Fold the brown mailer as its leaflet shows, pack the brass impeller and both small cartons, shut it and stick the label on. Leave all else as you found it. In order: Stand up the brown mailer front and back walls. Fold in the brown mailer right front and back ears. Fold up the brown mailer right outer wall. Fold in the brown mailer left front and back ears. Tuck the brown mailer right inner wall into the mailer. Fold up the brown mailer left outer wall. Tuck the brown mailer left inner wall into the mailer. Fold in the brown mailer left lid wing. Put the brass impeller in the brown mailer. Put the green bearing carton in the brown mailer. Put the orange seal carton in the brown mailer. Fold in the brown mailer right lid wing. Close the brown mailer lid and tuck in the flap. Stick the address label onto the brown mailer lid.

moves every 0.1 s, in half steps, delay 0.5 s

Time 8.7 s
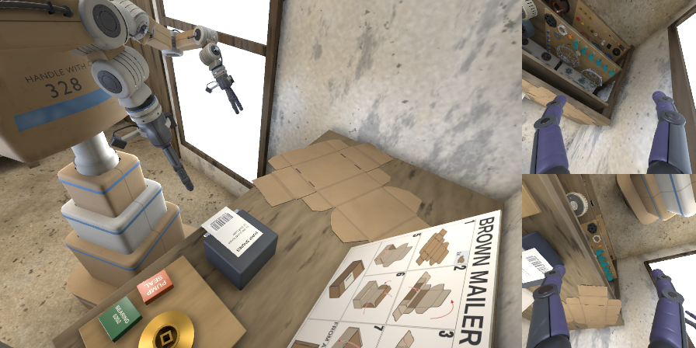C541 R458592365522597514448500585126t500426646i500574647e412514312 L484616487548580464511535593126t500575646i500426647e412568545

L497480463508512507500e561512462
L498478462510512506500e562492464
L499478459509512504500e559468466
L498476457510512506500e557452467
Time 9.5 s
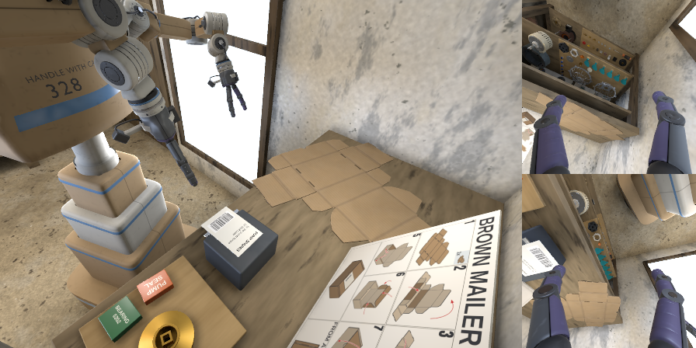C541 R458591364522597513448500585126t500426646i500574647e412513312 L485609470534588468527524593126t500575646i500426647e439555536

L495458415520522511500e568414393
L493452405523526512500e559410371
L492452403523526512500e538410359
L490452404523526512500e518410355
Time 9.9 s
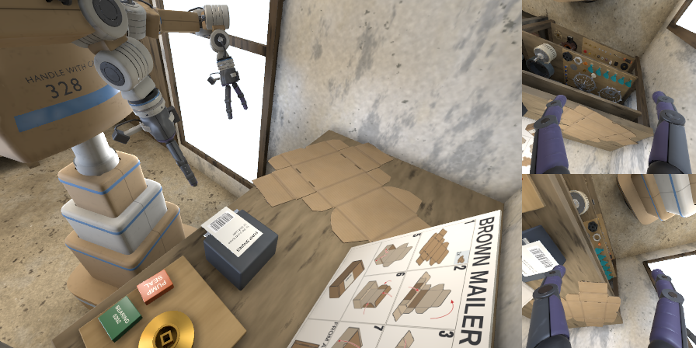C541 R458591364522597513448500585126t500426646i500574647e412513312 L484604460528592472534517592126t500575646i500426647e451543527

L490454404523526512500e497414349
L492468435514516508500e489446398
L497484474505506501500
L497496499
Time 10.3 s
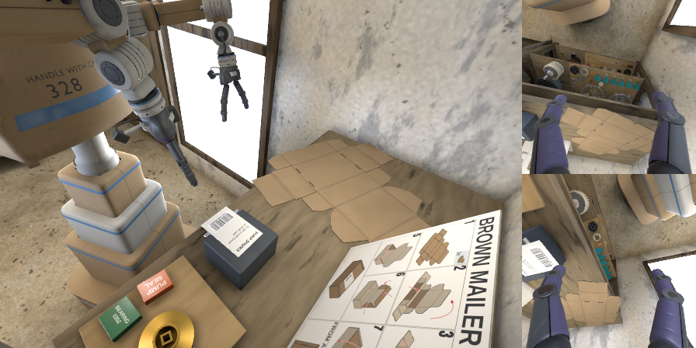C541 R458591364522597513448500585126t500426646i500574647e412513312 L483596442515597483549508587126t500575646i500426647e463523501

hold
hold
hold
hold
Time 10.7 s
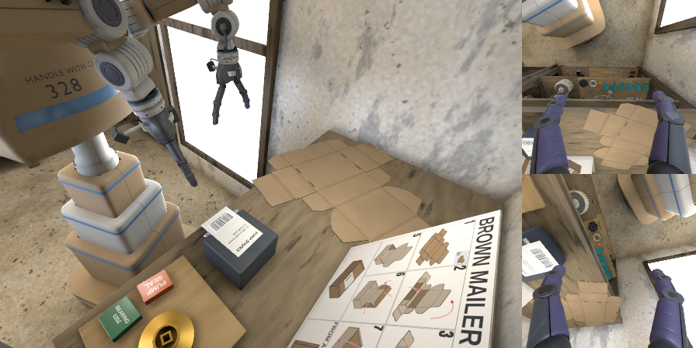C541 R458592364522597514448500585126t500426646i500574647e412513312 L482588426506600495561500580126t500575646i500426647e462511480

R499496498 L495498499
hold
hold
L498498501
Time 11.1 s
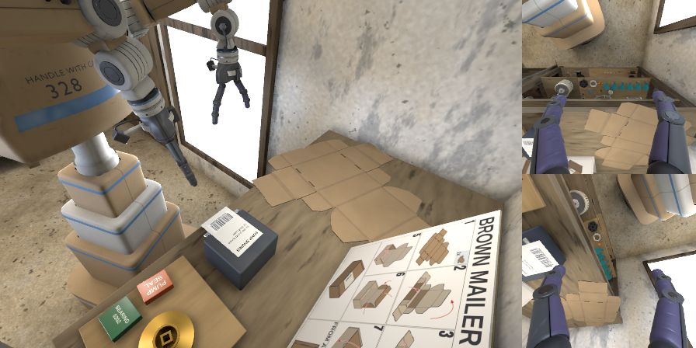C541 R458591364522597514448500585126t500426646i500574647e412513312 L482589426507600495561500579126t500575646i500426647e462511480

B503502500
B508506499
B515511498
B522516497
B527521497
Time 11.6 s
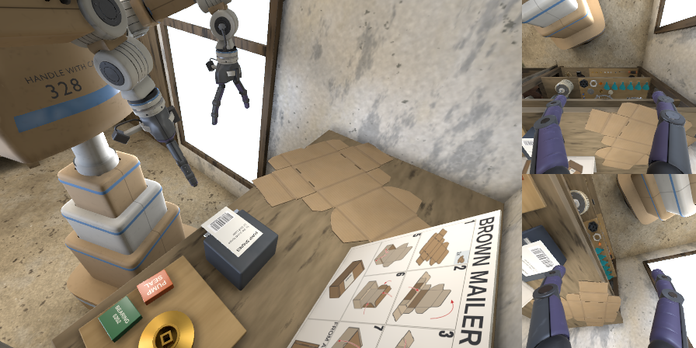C541 R458591364522597514448500585126t500426646i500574647e412513312 L482589426507600495561500579126t500575646i500426647e462511480

B532524496
B537527495
B539529496
B540530496
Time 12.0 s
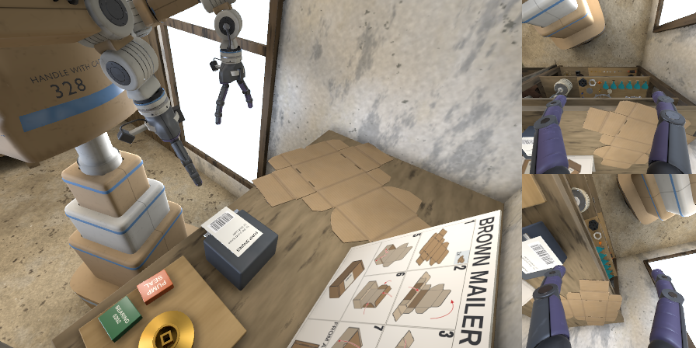C541 R463591365523596514448500585126t500426646i500574647e419513315 L488588427507600495561500579126t500575646i500426647e470511482

B540529495
B539529495
B536527496
B532524496
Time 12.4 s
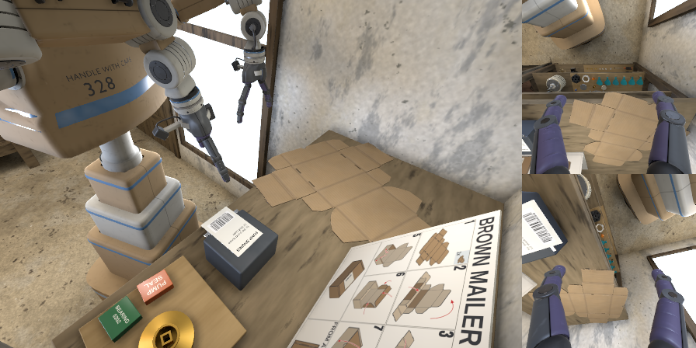C541 R481591370523597513449500586126t500426646i500574647e436513320 L506589432507600495562500578126t500575646i500426647e489511487

B527520496
B522516497
B515511499
B507506499
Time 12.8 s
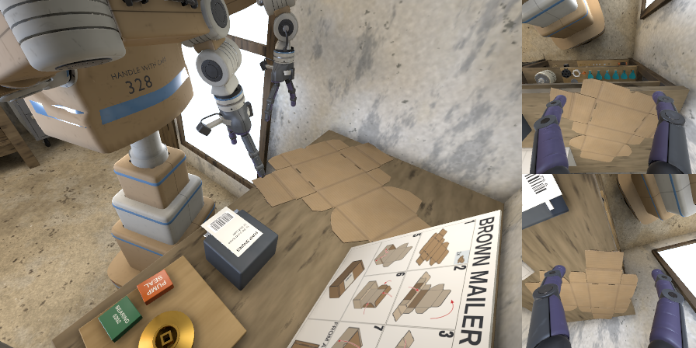C541 R501591376523597513450500587126t500426646i500574647e454513326 L526589437507600495563500577126t500575646i500426647e510511492

hold
hold
hold
hold
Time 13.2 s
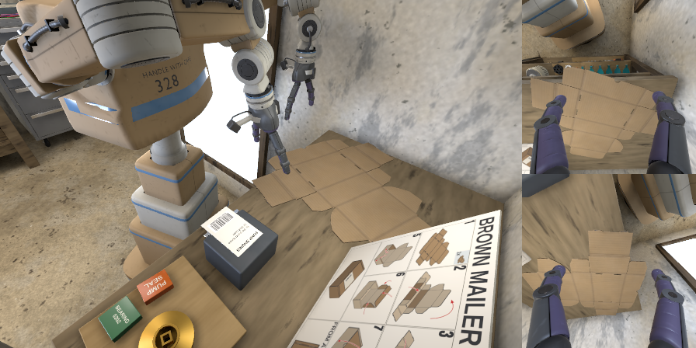C541 R513591379523597513451500587126t500426646i500574647e465513329 L540589440506600495564500577126t500575646i500426647e522511495

hold
Lt500505498i500495498
Lt500514492i500486493
Lt500522485i500477486
